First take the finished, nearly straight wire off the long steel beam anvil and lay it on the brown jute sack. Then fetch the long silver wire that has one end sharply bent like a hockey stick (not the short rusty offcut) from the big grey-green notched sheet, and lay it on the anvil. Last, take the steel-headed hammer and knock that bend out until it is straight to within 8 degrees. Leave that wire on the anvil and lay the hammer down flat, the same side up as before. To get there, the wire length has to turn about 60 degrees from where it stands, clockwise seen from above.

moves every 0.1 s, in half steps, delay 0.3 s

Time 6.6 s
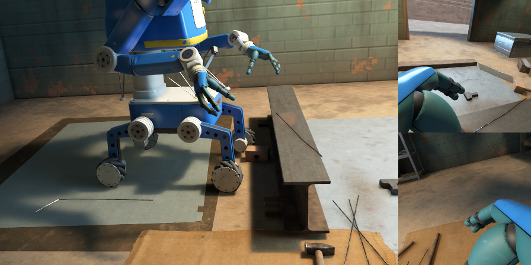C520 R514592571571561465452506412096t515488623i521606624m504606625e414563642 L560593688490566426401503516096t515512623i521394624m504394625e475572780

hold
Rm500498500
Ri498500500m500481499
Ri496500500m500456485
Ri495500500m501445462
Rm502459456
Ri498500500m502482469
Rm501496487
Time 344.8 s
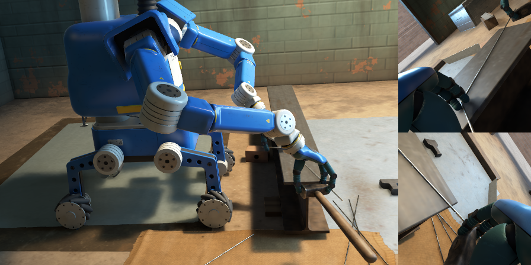C520 R570643520497599489598505518058t515511625i525579625m500590626e475568489 L559644604510598481413518547057t522489624i521416626m503417624e539576705

R563500512500478500500 Lt469506495m508488505
R555500512500482498500 Lt468507495
R534500510498488498500 Lt468508495m509488505
R518500507 Lt469509496
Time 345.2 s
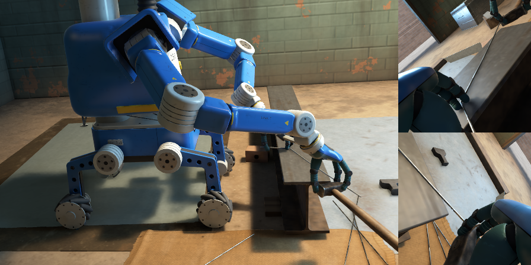C520 R582643521497599488594506533058t515511625i525579625m500589626e485570493 L560644604510598481412518545056t523488624i521416626m503417624e539577705

Lt470509496
Lt471510495m510488505
Lt485504499i500501500m504496503
R492500501500504498500 Lt490498500i500504500m502500502
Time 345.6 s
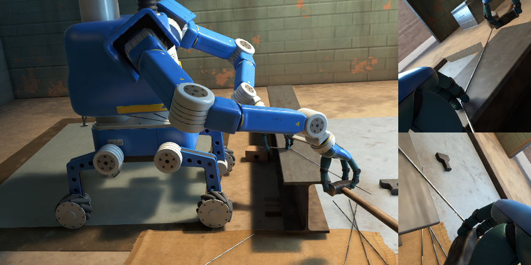C520 R587643522498599487591507540058t515511625i525579625m500589626e491571496 L560644604510598480412518544058t522489625i521416626m503417624e539577705

R471500497500512498500 Lt491493500i500507500m501502502
R448500494500520500500 Lt489491499i500507499m502503502
R433500492500526500500 Lt488495500i500504500m502502503
R424500496500528500500 Lt488500500i500503500m502501503
R416502498498532500500 Lt488504500i500501500
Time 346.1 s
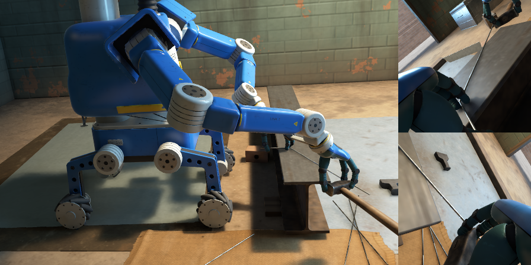C520 R585643522499599488593506537058t515511625i525579625m500589626e489571495 L560644604509598481413517546054t528486624i521418625m502417622e539576705

R413502500498532500500 Lt490506500i500501500m502500503
R411502505498532500500 Lt492506500
R410502509498532500500e441484487 Li500500501
R413502514498532500500e447486490 L489552508t497504501m501500504
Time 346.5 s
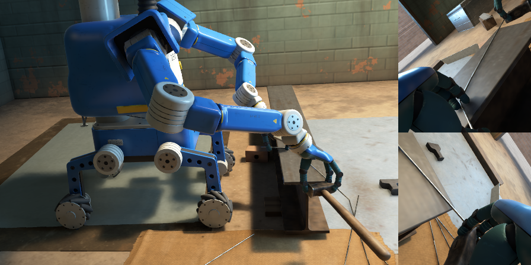C520 R571643520496599489598506519058t515511625i525579625m500589626e477568490 L560644604509598480414517548049t523482624i521418625m502417622e539576705

R418502520498532500500
R423502523500530500500 Lt499502500m501499504
R429502524500528502500
R437502522498524502500
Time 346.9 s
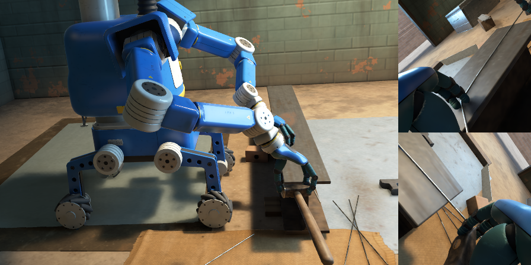C520 R554643522495599489600505498058t515511625i525579625m500589626e465565487 L560645604509598480415518550055t516487624i522417625m503417622e539575706

R455502519498518502500
R478500510
Li499500500
hold
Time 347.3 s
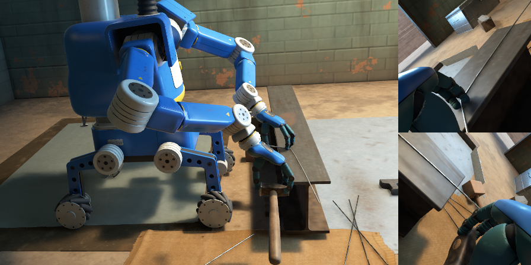C520 R540643526493599491598505479058t515511625i525579625m500590626e457565487 L560645604509598480415518550057t515489624i522417625m503417622e539575706

Lt500501500
hold
hold
L491552506
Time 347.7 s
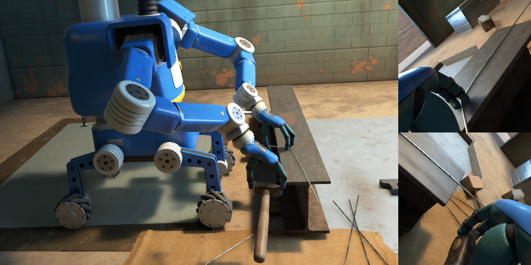C520 R537643527492599491597505475058t515511625i525579625m500590626e456566487 L560645604509598480415518550057t515489624i521417625m503417622e539576706

L493552503
L494554503507508517500
L493554505505520517500
L489552506505530517500i500498501
L487552508505534517500
L485552507505528517500
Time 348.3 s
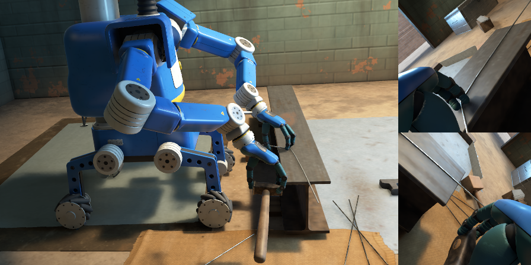C520 R537643527492599491597505475058t515511625i525579625m500590626e456565487 L561645604509598480417518552056t516490624i521418625m503419621e539575706

L485552505505518517500
hold
Lt500501500
Li502500500m502495505
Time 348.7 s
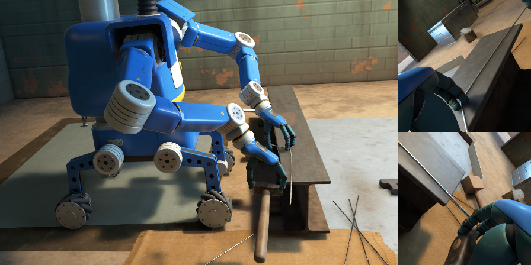C520 R537643527492599491597505475058t515511625i525579625m500590626e456566487 L561645605505598479427518566057t515490624i520416625m503420621e540570709

Lm502494506
hold
Lm502493507
Li501501501m502493508
